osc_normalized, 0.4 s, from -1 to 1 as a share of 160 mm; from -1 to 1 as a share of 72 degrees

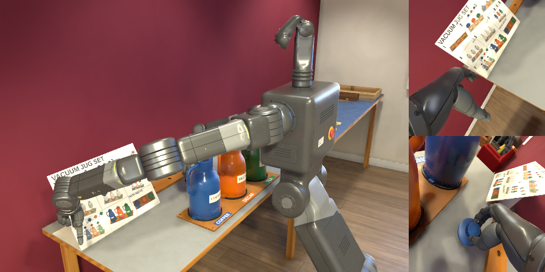R 553 -107 70, 0 0 -100, 0 100 0, 29, tips 15 24 124, 23 68 125, 5 67 126, -9 41 58, -22 41 52. L 486 572 164, 0 0 -100, -86 51 0, 92, tips 15 6 125, 23 -101 125, 6 -100 125, -10 -41 66, -21 -39 59. Base. Camera -410 1107 811, 56 -76 -33, -81 -58 -2

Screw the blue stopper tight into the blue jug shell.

[-0.003, -0.001, 0.575, 0.000, 0.000, 0.000, 0.72, -0.004, 0.020, -0.011, 0.000, -0.009, -0.003, 0.000, 0.000, 0.000, -0.006, 0.005, -0.005, -0.001, 0.006, -0.005, 0.000, -0.002, 0.001, 0.000, 0.000, 0.000, -0.92, 0.000, 0.000, 0.000, 0.000, 0.000, 0.000, 0.000, 0.000, 0.000, 0.000, 0.000, 0.000, 0.000, 0.000, 0.000, 0.000, 0.000, 0.000]
